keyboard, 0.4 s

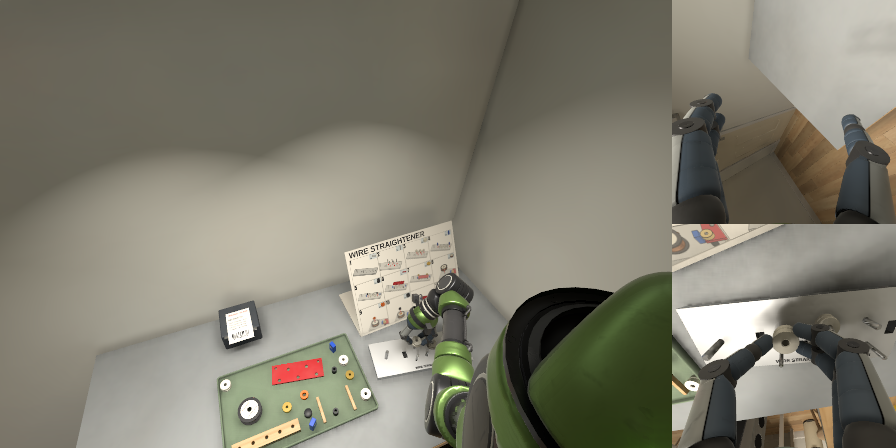R 251 905 533, 0 100 0, 98 0 18, 21, tips 0 -20 145, 12 18 146, -12 19 147. L -427 734 90, -48 67 56, 44 74 -51, 126, tips 0 75 145, 12 -74 147, -12 -74 147. Base. Camera 1771, 0 63 77, 100 0 0

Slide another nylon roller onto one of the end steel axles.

R> f20 s1 x15
